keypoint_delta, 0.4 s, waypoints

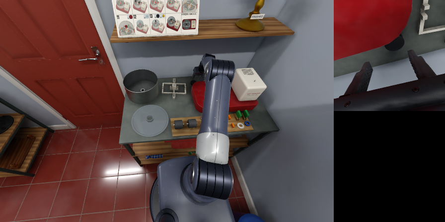R 244 667 786, -3 91 41, -100 0 -8, 68. Base. Camera 773, 0 82 57, 100 0 0

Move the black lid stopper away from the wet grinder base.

R488543528498497508498496507
